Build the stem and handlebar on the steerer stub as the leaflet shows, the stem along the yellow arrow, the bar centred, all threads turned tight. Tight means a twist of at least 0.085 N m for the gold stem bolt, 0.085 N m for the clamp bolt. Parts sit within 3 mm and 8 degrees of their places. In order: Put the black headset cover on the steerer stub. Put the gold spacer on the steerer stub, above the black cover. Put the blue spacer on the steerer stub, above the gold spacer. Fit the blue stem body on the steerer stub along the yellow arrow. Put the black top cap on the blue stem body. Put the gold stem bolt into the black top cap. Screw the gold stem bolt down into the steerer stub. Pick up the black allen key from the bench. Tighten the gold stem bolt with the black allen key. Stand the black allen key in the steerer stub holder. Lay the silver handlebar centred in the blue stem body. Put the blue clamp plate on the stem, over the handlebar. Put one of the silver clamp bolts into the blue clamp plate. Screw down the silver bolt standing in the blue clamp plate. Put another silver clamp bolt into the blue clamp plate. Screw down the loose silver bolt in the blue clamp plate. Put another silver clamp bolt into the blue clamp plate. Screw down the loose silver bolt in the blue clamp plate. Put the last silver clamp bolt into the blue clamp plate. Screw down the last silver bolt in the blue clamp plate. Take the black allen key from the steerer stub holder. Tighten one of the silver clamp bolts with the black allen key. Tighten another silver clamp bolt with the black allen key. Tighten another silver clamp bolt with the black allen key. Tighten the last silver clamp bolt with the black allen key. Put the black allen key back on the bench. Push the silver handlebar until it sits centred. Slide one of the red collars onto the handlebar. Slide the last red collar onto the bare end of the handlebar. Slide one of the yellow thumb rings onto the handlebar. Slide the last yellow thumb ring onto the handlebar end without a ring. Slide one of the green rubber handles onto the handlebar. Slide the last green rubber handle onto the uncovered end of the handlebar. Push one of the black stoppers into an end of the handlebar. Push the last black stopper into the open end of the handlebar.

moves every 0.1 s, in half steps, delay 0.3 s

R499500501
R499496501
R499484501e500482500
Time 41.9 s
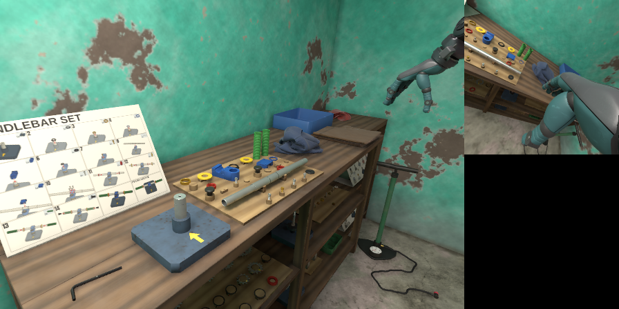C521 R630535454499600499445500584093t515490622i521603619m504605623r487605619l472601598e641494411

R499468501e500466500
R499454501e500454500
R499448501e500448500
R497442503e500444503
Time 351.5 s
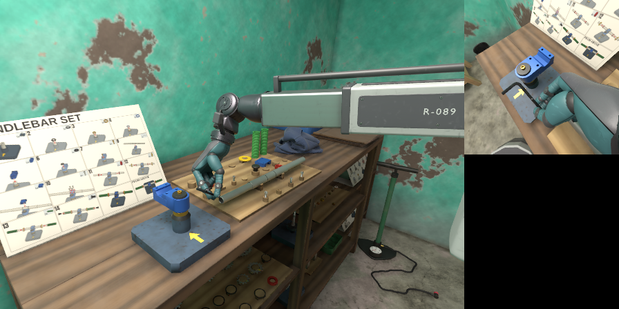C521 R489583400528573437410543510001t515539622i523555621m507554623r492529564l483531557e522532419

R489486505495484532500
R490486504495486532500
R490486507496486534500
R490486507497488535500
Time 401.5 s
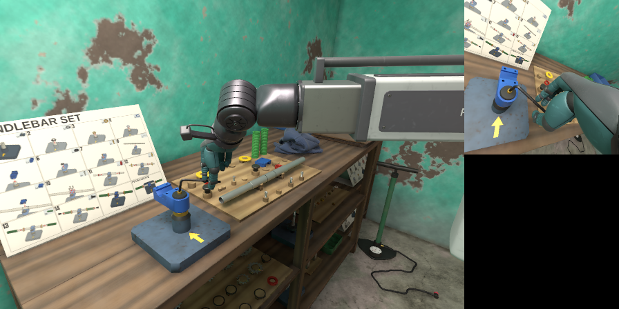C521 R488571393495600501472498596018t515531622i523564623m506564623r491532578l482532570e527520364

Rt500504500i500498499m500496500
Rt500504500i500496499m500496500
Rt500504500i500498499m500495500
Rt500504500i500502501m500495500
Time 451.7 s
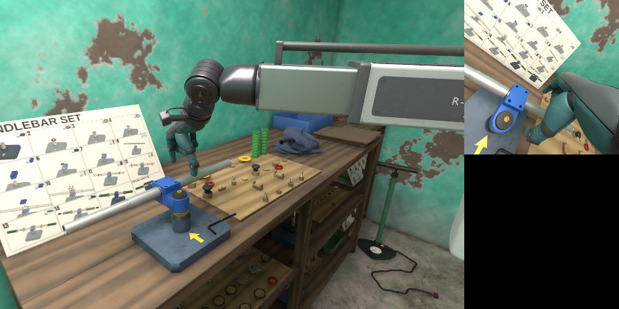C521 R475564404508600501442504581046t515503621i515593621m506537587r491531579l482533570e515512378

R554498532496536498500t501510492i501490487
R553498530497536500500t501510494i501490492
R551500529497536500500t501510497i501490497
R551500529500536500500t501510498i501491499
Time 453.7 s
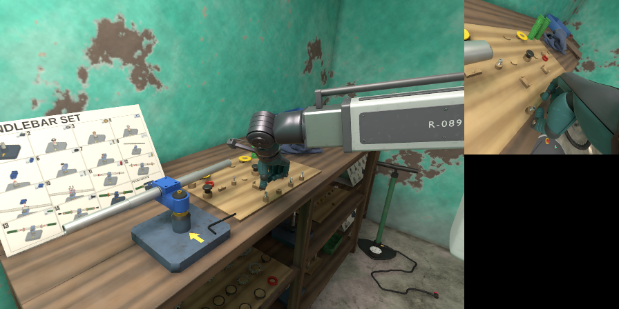C521 R528595429500600499545501589004t517531604i518565605m506536587r491531578l482532570e541538394

hold
hold
R500510503
R500520503t500503499i500497499m500500498r500500499l501500499
R500522503t500501500i500499500m500500499r500500499l501500500
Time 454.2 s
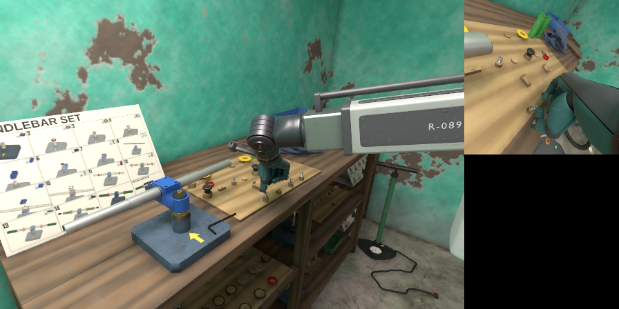C521 R528595429500600499545500589004t517531604i518565605m506536587r491531578l482532570e541539394

R500520503t500502499i500497499
R501512501t500500501i500501500m500500501r499500500l500500501
R501504501r499500500
Rr500499500
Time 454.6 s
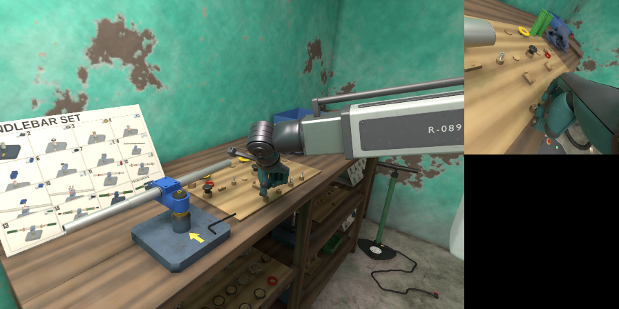C521 R528599430500600499545500589002t517532604i518563605m506536586r491531578l482532570e541541394

Rt500502500i500496500r501500500
Rt500505500
Ri500495499
Ri501495499
Ri501495499
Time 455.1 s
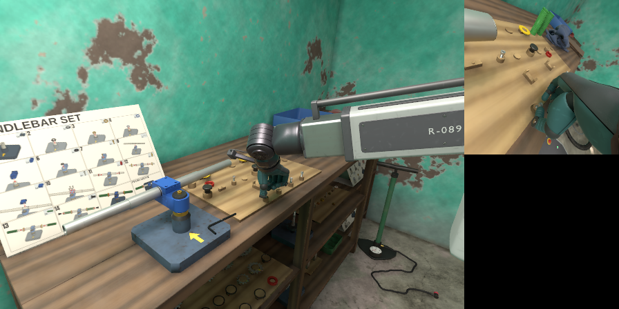C521 R528600429500600499545500589000t517533604i518562605m506536587r491531578l482532570e540543394

Rt500501500i501495499
Rt500498499i500499499
Rt500501497i500498498m500500498r500499497l501500499
Ri500498498m500498496r500499496l501499496
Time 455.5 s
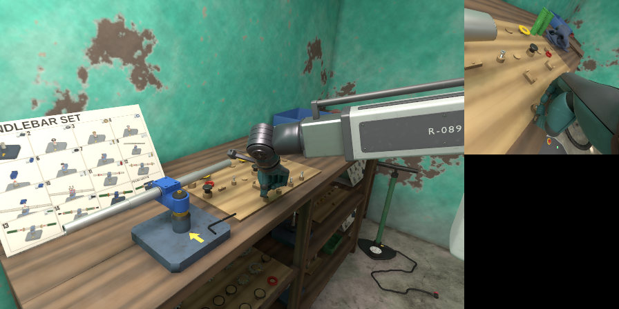C521 R528600429500600499545500589000t517537605i519556604m506536587r492531579l482532570e540543394

Rt501505498i501496498m500498496r500499496l502499496
Rm500498496r500499496l502499496
Rm500498496r500499496l502500496
Ri501495497m500498496r500499496l501499496
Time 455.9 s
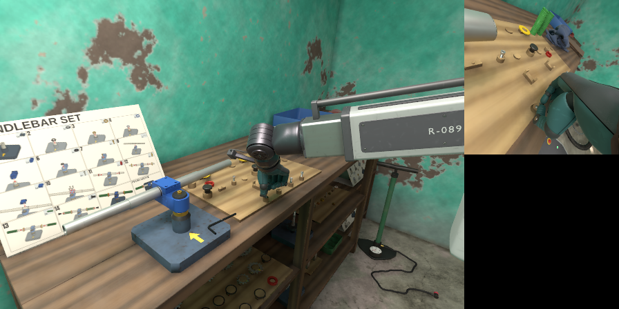C521 R528600429500600499545500589000t517537603i520555602m506535584r492531576l482531568e540543394

Rm500499496r500499496l501499496
Rm500499496r500499496l500499496
R500496503m500499496r500499496
R500488503m500499496r500499496
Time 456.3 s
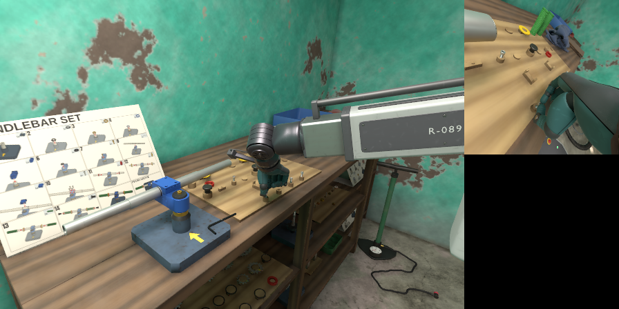C521 R528600429500600499545500589000t518538603i520555603m507533580r492529572l484530563e540543394

R500482503m500499496r500499496l500501498
R501480501
R501484501m500500497r500500497
R500492503
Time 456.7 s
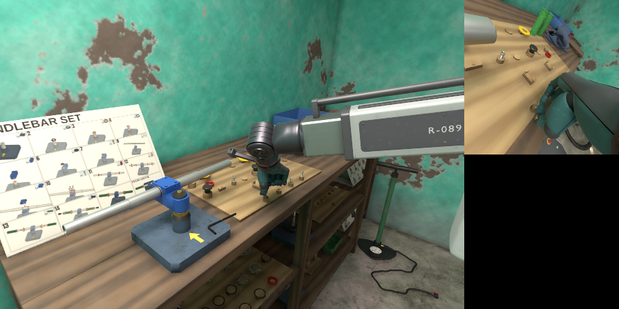C521 R528598429501600499545501589000t518538604i520555603m507532575r492528568l483530559e540541394

hold
Rm500501498r499501498l501500500
hold
R497488500499498499500
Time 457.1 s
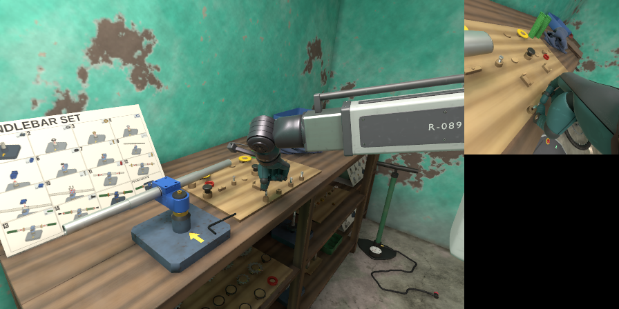C521 R528595429500600499545501589000t518538604i520555603m507531572r492528566l483531557e541539394

R493466498496494498500
R483440494490488498500
R471420489485482495500
R465408486483476494500
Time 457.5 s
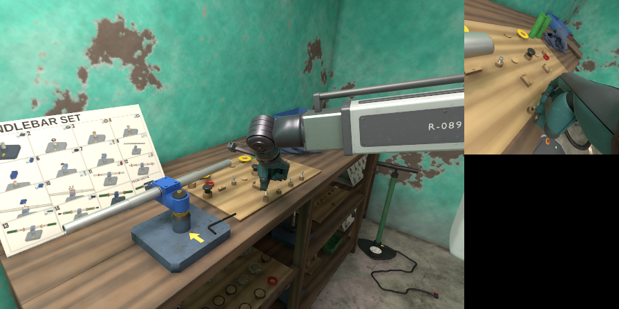C521 R527593429501600498544501590000t518538604i520554603m507532570r492529565l483531557e540536394

R462406486482472495500
R464418485482470495500
R465440486482470495500
R466458488482468495500
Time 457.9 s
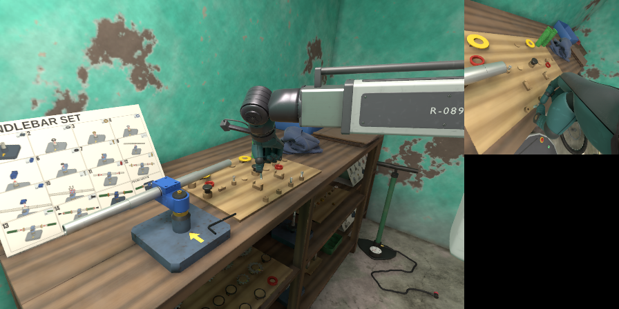C521 R521575426505599488530510595000t518538604i520554603m507532570r492529565l483531557e536518395

R471470489483466497500
R473478489484466498500
R473484489483468499500t500505496i500497498r500500498
R473488489483468499500
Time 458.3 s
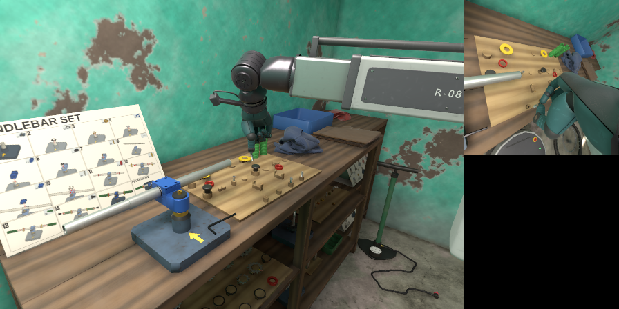C521 R513563422513596477508522597000t518538604i520554602m507532570r492529565l483531557e531508397

R475490491484468498500
R475494491486466500500
R475496491486466500500
R475496491486468500500
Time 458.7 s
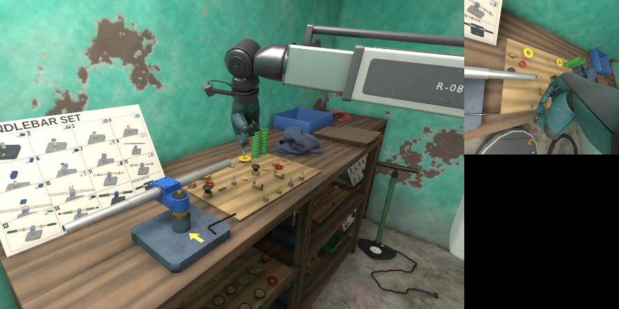C521 R507559419521593470484534593000t518538604i519555603m507532570r492528564l483531557e527504399

R475498491484468501500
R476500489486466502500
R476500489487466504500
R476500489489466505500
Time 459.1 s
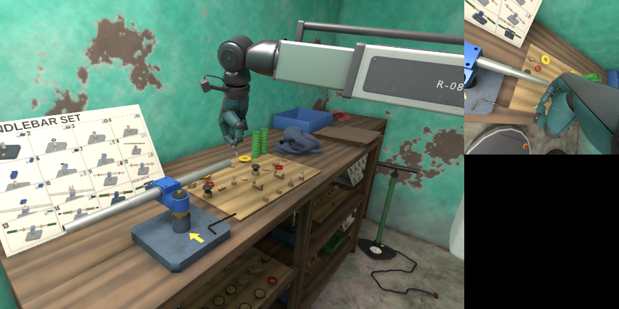C521 R502558416530589467461543582000t518538604i519555603m507532570r492528564l483531557e523502402

R476500489489466505500
R476500489490466507500
R476500489491466508500
R478498488491466508500
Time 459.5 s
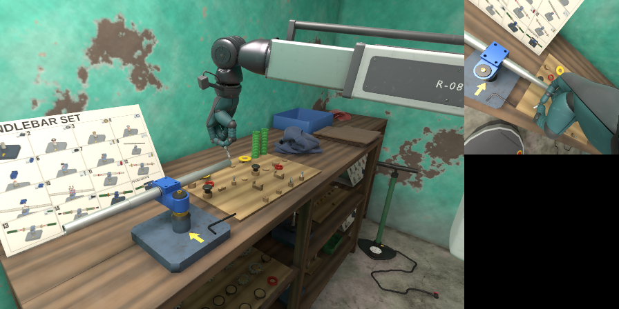C521 R497558413537587468441549564000t518538604i519555603m507532570r492528564l483531557e520502404

R478498488491466508500
R476500489493466510500
R475500488494466511500
R476500486493468512500
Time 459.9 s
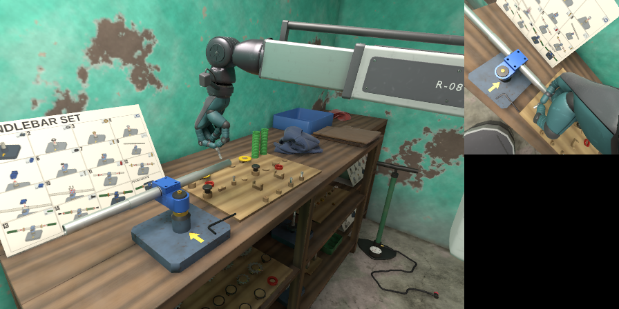C521 R491558410540587472424549542000t518538604i519555603m507532570r492528564l483531557e517502405

R479498487494468514500
R478498488495468515500
R478498488497466514500
R478500488497468514500
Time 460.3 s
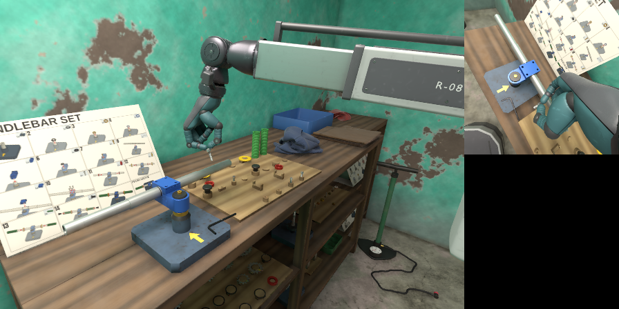C521 R486558407539589478412543518000t518538604i519555603m507532570r492528564l483531557e515503406

R476500486497468517500
R476500486498468518500
R475500485499470520500
R475502485499470520500
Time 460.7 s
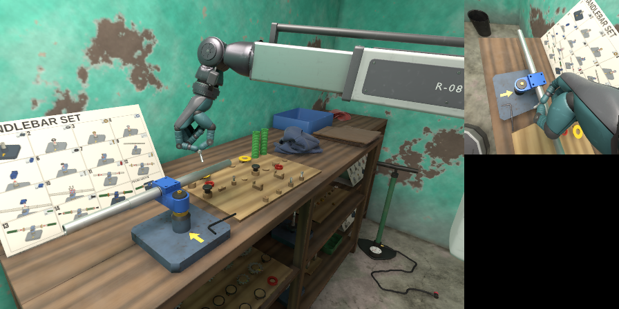C521 R480558404533593486406533494000t518538604i519555603m507532570r492528564l483531557e513504406

R472506485501470518500
R471508483501470518500
R468510481502470520500
R465512480502470520500
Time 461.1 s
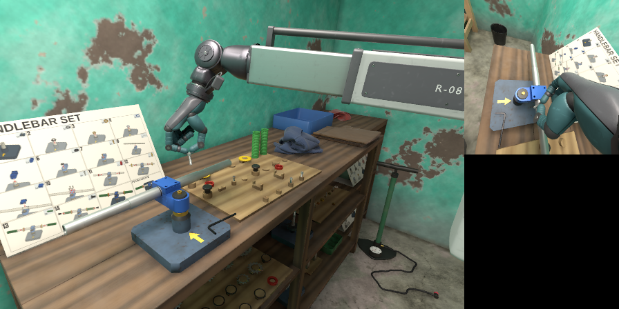C521 R474559400522597492406519471000t518538604i519555603m507532570r492528564l483531557e511506406

R464514479501470521500
R471522483501476518500
R480530491501484513500
R490526495501492507500
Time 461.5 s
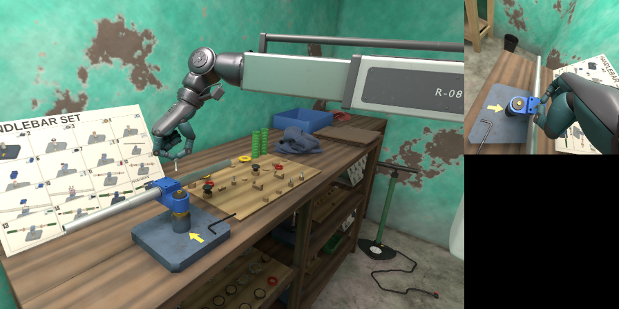C521 R466561396509600498414506450000t518538604i519555603m507532570r492528564l483531557e506511405

R497512500
hold
hold
R501500501497500494500
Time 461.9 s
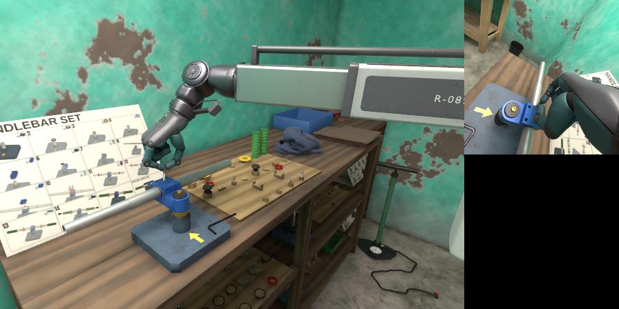C521 R461567394501600499419500441000t518538604i519555603m507532570r492528564l483531557e505516404

R501500501498500489500
R501500501498500489500
R503500500498500489500
R503500500498500486500
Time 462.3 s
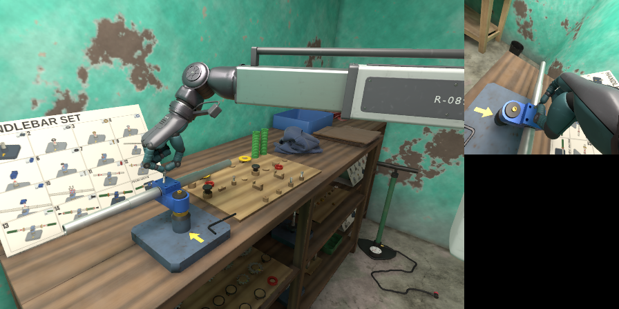C521 R462567393504600498419502441000t518538604i519555603m507532570r492528564l483531557e503515404

R501500499498500486500
R500500500498500489500
R501500501498502489500
hold
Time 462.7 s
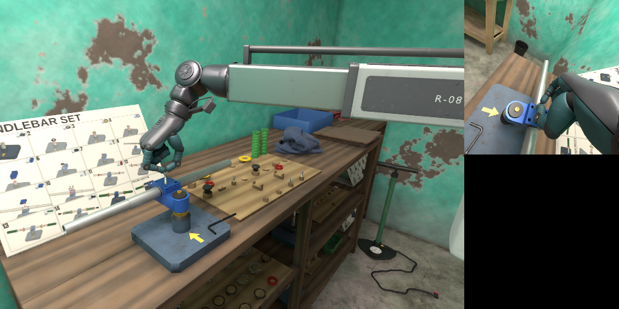C521 R462567393513599497420509441000t518538604i519555603m507532570r492528564l483531557e499514405

R501500501500500497500
hold
hold
R499500499503500497500
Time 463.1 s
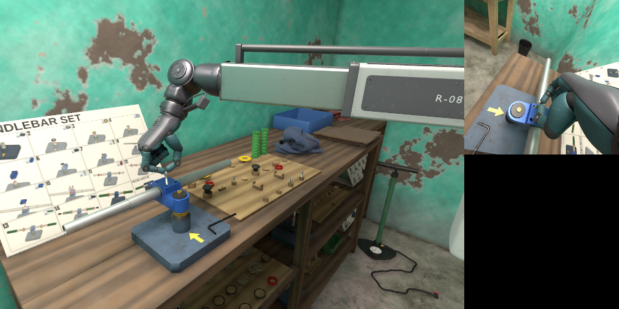C521 R463567393519598496420513442000t518538604i519555603m507532570r492528564l483531557e497514405

R494502497507498496500
R496504498
R499504501501500499500
R500506503
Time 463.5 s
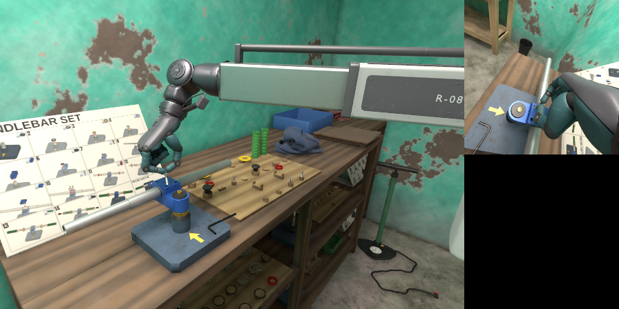C521 R462568392521598498420516442000t518538604i519555603m507532570r492528564l483531557e495514403

R501506501
R503504503
hold
hold
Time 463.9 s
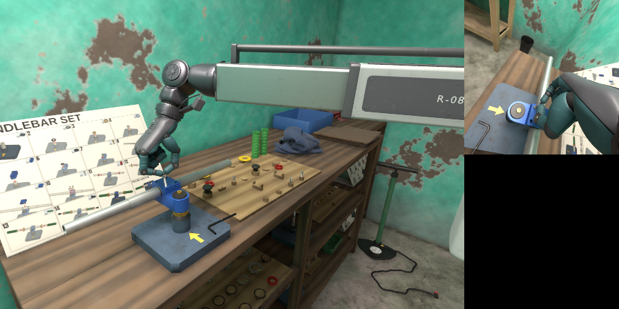C521 R462569392522597499421518442000t518538604i519555603m507532570r492528564l483531557e494515403

hold
R500504503
R500510503
R501512501
R501512501
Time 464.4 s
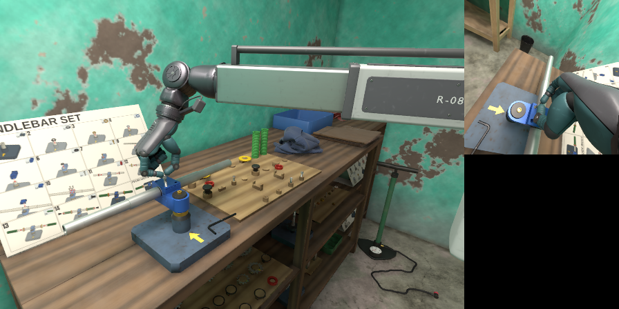C521 R462569392522597499421518442000t518538604i519555603m507532570r492528564l483531557e494515403

R501512501
R500512503
hold
hold
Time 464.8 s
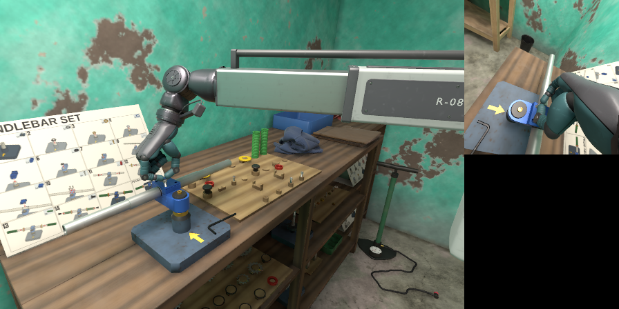C521 R462572392522597499421518442000t518538604i519555603m507532570r492528564l483531557e495518403

R501500501
hold
Rt500504497i501497499
Rt500501499i500499500r500500499l500500501
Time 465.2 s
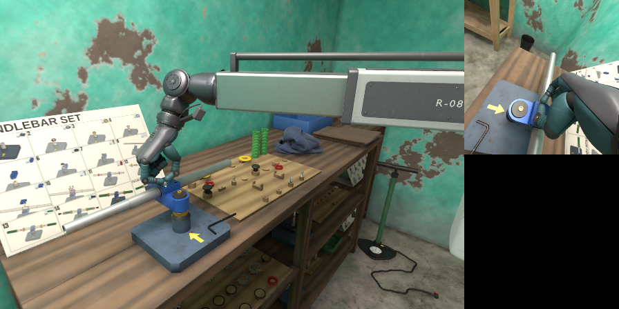C521 R462574392522597499421518442000t518538604i519555603m507532570r492528564l483531557e495519403

Rt500499500i500501500r500500499l500500499
Rr499500500l501500500
Rt500498500r499500500l501500500
Rt500498500i499503501m500500502r500500502l500500502
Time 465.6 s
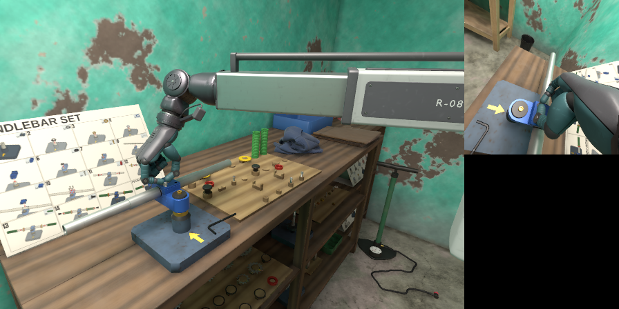C521 R462574392522597499421518442000t518538604i520555603m507532570r492528564l483531557e494519403

Rt500496499i499505501
Rt500496500
Rt500498500m500501503r500500503l500500505
Rt500500501i500502501m500499507
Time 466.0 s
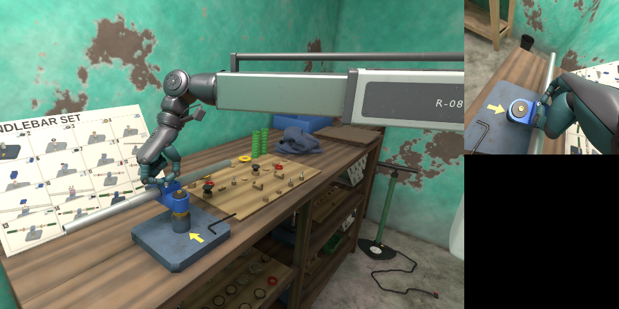C521 R462574392522597499421518442000t518536604i519557603m507532571r492528566l483530557e495519403

R500498503499498501500t500501500m500502510r499502506l500501509
R500498503500492506500m500501506r499502506
R501500501498484510500m500501504r499502506
R501500501497478514500m500501503r500501503l500502504
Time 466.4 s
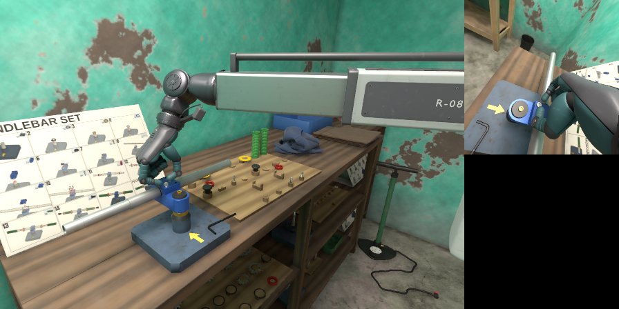C521 R462574392522597499421518441000t518533604i519561604m507532576r492528569l483530561e494519403

R501500501495474515500r500501503l500501502
R501498501495472515500m500501503l500501502
R501500501497474517500m500501503l500500502
R501500501497476514500l500500502
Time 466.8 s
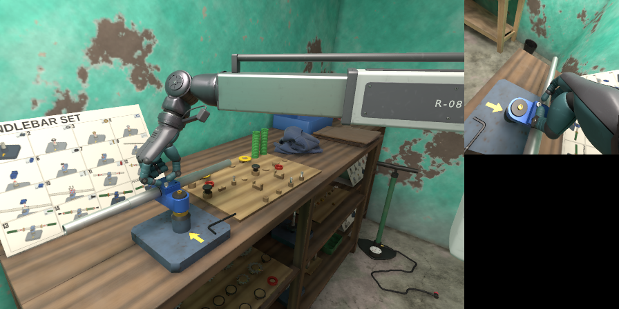C521 R462574392514599500428510431000t518534604i519562605m507534582r491531576l482532568e496520405

R500500503497480511500m499501502
R500500503498490507500m499501502
hold
Rm500501501
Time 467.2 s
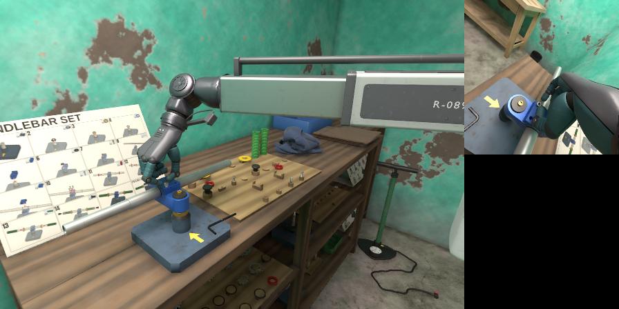C521 R461574392502600499442501418000t518534604i519562605m507535585r491531578l482532570e496522408

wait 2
R504498502
R507498499500498500500t500502500i500498499
Rt500505500i500495499
hold
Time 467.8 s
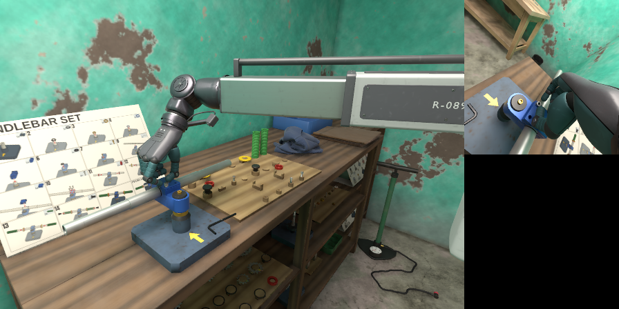C521 R461574392500600499444499417000t518534604i519562605m506536587r491531578l482532570e497522408

Ri501496499
Rt500498500i501496499
R501500501i501496499
Rt500500499i500499499m500500499r500500499
